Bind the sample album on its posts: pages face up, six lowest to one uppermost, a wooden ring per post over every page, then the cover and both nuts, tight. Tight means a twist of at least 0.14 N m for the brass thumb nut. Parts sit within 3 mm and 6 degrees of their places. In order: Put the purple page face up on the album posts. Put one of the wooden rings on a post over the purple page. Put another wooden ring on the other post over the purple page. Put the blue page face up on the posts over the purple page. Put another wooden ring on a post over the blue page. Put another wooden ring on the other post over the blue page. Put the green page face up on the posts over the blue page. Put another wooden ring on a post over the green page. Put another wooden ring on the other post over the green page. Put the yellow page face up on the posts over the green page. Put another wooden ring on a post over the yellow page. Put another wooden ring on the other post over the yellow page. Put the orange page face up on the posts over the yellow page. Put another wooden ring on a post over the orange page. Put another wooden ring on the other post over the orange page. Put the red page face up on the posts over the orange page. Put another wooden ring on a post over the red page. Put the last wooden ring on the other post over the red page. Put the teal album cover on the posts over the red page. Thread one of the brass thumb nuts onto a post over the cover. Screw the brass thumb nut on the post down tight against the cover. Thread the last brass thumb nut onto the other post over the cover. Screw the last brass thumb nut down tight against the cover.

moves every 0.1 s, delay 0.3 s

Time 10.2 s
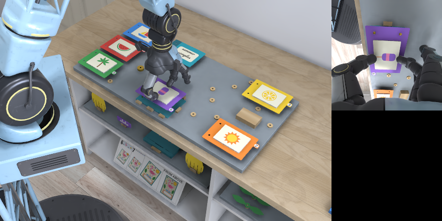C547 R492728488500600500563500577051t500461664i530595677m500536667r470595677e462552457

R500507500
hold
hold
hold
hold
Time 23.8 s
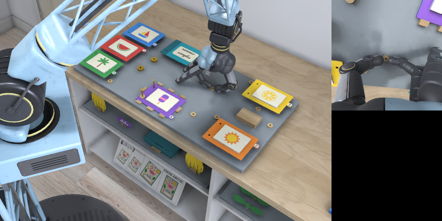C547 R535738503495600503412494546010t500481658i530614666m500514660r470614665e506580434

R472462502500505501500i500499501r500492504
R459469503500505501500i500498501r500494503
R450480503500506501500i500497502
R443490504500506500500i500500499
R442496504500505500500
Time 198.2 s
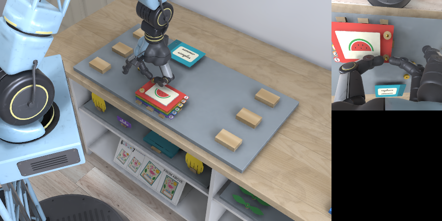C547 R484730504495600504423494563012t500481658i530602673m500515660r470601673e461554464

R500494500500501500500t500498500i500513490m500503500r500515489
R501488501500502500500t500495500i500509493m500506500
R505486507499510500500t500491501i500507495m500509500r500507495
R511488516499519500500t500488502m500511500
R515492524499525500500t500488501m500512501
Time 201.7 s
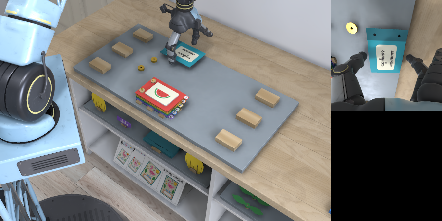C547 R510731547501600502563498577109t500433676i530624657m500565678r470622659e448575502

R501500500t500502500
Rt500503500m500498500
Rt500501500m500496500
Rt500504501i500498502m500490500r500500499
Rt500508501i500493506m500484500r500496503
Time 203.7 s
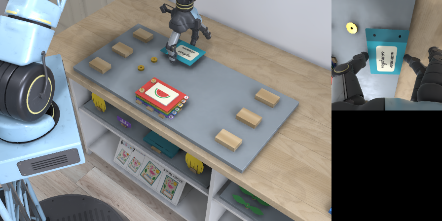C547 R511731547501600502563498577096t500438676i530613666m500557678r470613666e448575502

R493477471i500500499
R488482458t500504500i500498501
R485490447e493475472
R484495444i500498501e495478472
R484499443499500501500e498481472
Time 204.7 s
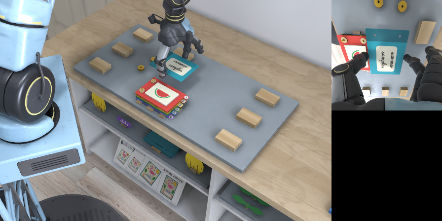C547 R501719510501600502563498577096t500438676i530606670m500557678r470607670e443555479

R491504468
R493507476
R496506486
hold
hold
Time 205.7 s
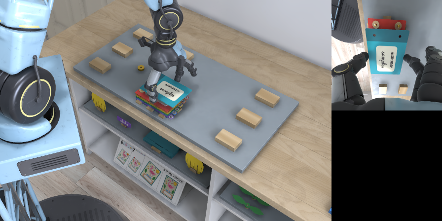C547 R495722486500600501563499577096t500438676i530608670m500557678r470608669e446549466

R493505506
R495505503
R498506501
R500505500
R500505500
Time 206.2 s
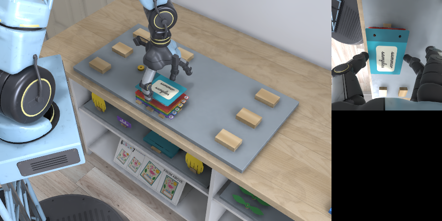C547 R491723489500600501563499577096t500438676i530608670m500557678r470608669e445549468

R500505500
R500504500
R500503500
hold
R500501499
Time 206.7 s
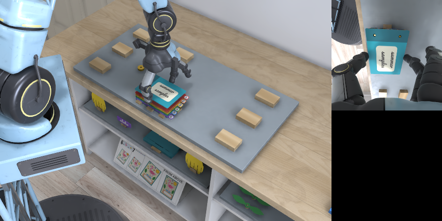C547 R490726489500600501563499577096t500438676i530608670m500557678r470608669e447551470

hold
hold
R500501500
R500503500
hold
hold
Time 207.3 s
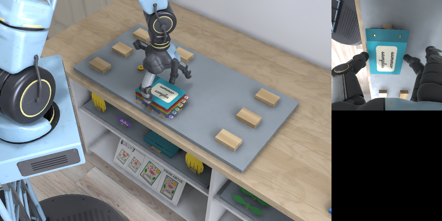C547 R491727489500600501563499577096t500438676i530608670m500557678r470608669e448551470

R500500500
hold
Rt500503500i500501499m500495500
Rt500501500i500500499m500498500
R500500500t500499500i500500501m500501500
hold
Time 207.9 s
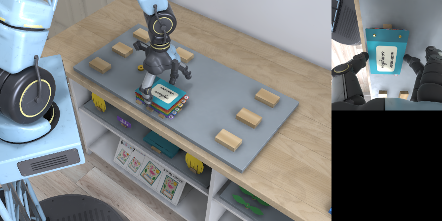C547 R491728489500600501563499577096t500438676i530608670m500557678r470608669e449552471

Rt500499500i500499501m500501500
Rt500499500m500501500
Rt500496500m500503500
Rt500493500i500509494m500507500r500506497
Ri500512492m500508500r500511493
Ri500518487r500512491
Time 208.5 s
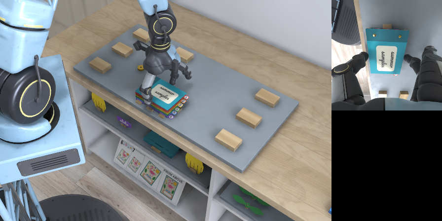C547 R491728489500600501563499577099t500437676i530604673m500559678r470608669e449552471

Ri500513489r500509492
Rr500507494
Ri500505496
Ri500503497r500503498
hold
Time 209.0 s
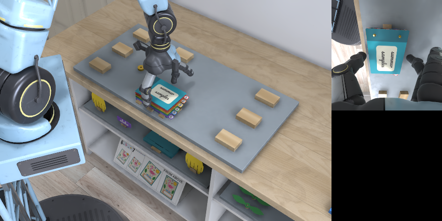C547 R491728489500600501563499577113t500431676i530618663m500567678r470619661e449552471

R500501500i500505496
Ri500505496
R500500500
R500498500i500505496
Ri500504496
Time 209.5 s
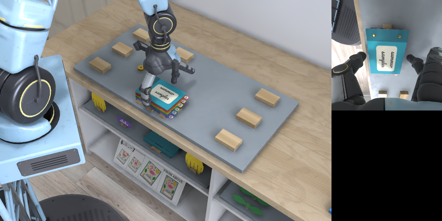C547 R491728489500600501563499577114t500430676i530617664m500567678r470625657e449552471

Ri500503497
Ri500503497
Ri500504496
R500499500
R500493500
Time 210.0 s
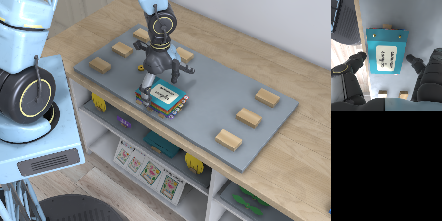C547 R491728489500600501563499577114t500430676i530622660m500567678r470625657e448552471

R499487501500499500500t500502500i500503497m500499500
R499484506501491500500t500505500m500495500
R498486513501481500500t500509500m500492500
R498491520500473500500t500511500m500489500
R498495524500470500500t500509500m500489500e497501504
R497497526500469500500t500506500m500488500
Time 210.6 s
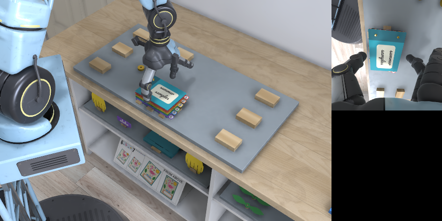C547 R490723491500600502557498582109t500433676i530621660m500565678r470625657e445549468

R497498526501468500500t500505500m500488497
R497499526501468500500t500506500m500488492
R497500526501468500500t500507500m500489488
R497500526501468500500t500508499m500490485
R497499526501468500500t500510493m500490489
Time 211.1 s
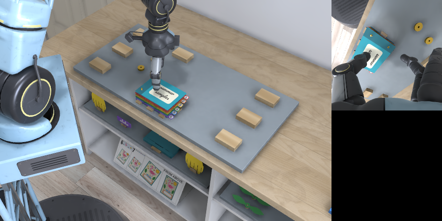C547 R488720503499600502505498600081t500443676i530621660m500547677r470625657e444549468

R497500526501469500500t500511488m500490494
R497500526501469500500t500512484m500490498
R496501526501468500500t500511487m500495500
R497501526501468500500t500509492m500495500e509507506
R496502526501469501500t500506497m500498500e509508507
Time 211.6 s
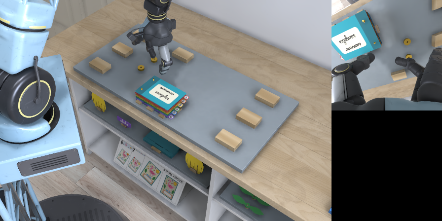C547 R486720517498600502450497587050t500457668i530621660m500530660r470625657e448551470

R496503525501469501500t500505500
R497506524501468500500t500505501
R497508524501468500500t500505501
R496512523501468501500i500505496
R497515520501469501500
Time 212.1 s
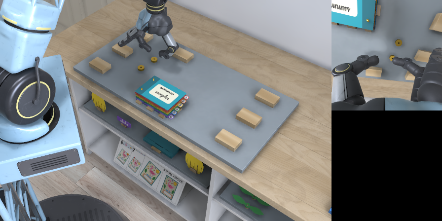C547 R484721530496600501411496545032t500469657i530621660m500525660r470625657e453555473

R498519515501469501500
R498522510501470500500i500501499e517517512
R499521506501479500500
R499517502500489500500
R500509500500496500500
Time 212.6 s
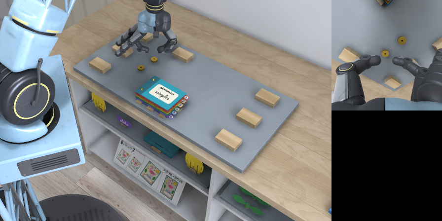C547 R483729540495600499401495490028t500473658i530625657m500525660r470625657e462563478

hold
hold
hold
R500503499
R500506499t500501500m500498500
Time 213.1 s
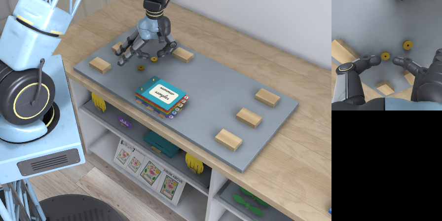C547 R482735541495600499403495474028t500474658i530625657m500525660r470625657e466568482

R500506499t500505500m500495500
R500505500
R500503500m500495500
R500502500t500498500m500495500
Rm500495500
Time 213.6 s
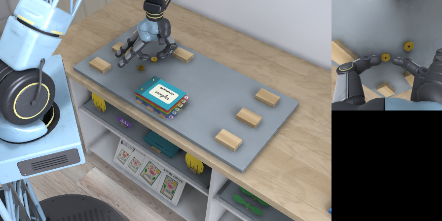C547 R482737541495600499403495475023t500476658i530625657m500522660r470625657e467569483

Rm500495500
Rt500502499i500498502m500498499r500499501
Rt500505499i500494505m500497498r500496504
Ri500493506r500493506
R500499500i500493506m500496498r500493506
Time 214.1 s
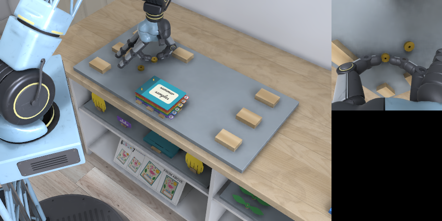C547 R482738541495600499403495475017t500475658i530625657m500516660r470625657e467570484

R500498499i500492506r500494505
R500495499r500495504
R500490499500498500500i500496503
R500481499500493500500i500496503
R499472495500487500500
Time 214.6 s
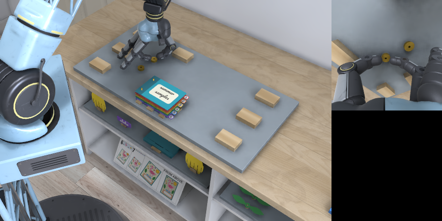C547 R483737540495600499403495475017t500477659i530615665m500517660r470617664e467569483

R499464486500482500500
R498461475500478500500
R498468462500474501500e492474460
R497480451500473501500e494477461
R497492448499474501500e498483465
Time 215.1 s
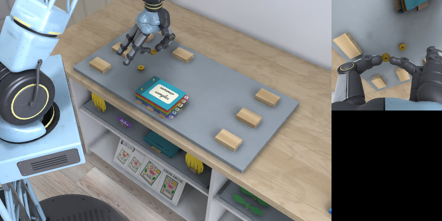C547 R482724537496600498410495456017t500477659i530610669m500517660r470614666e465563475

R497498450499476500500e501488468
R497503456499480500500e507493471
R498505464500484500500e513497473
R499508477500489501500e517503481
R499510487499493501500e517507490
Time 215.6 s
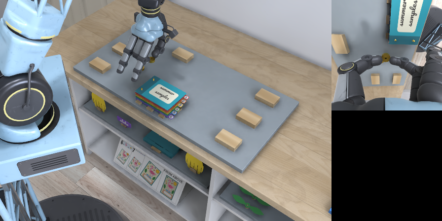C547 R481717513497600496439495421017t500477659i530610669m500517660r470614666e463552456

R499508495e512506497
hold
hold
hold
R504504499
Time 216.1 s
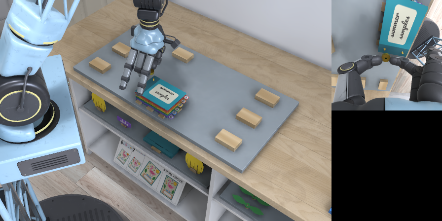C547 R481721504497600495452495413017t500477659i530610669m500517660r470614666e470553448

R508507498e512507498
R507510499e515509498
R503509499e512508500
R500508500e507505502
R499506500e504503503
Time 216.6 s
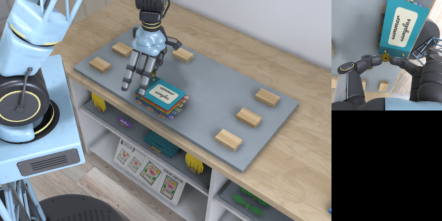C547 R483723504497600495451494413017t500477659i530610669m500517660r470614666e472554448

R500505500
R500504500
R500504500
R500503500t500504498i500501499
hold
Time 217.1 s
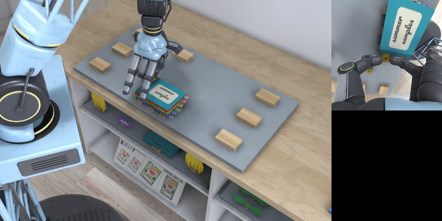C547 R483726504497600495451494413017t500477659i530610669m500517660r470614666e476557449

Rt500503499
R500502499i500498501
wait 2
R500502499500504499500i500497502
R500501500499511499500
R500501500499523498500
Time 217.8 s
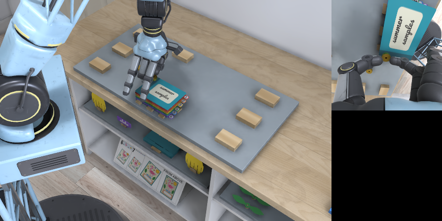C547 R483727504497600495451495413016t500478658i530608669m500517660r470614666e477557449

R501501500499535498500
R501501500498546497500
R501501500498554497500
R501501500498558497500
R502501500499560497500e479496520
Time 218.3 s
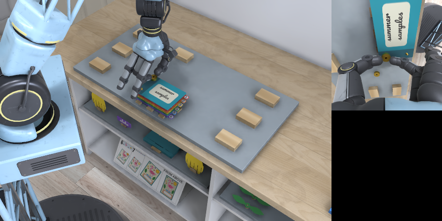C547 R483727504498600495422496437016t500478658i530606671m500517660r470614666e473556453

R502501500499561497500
R502501499500562496500
R502501499500561496500
R502500499500561496500
R501501499500561496500
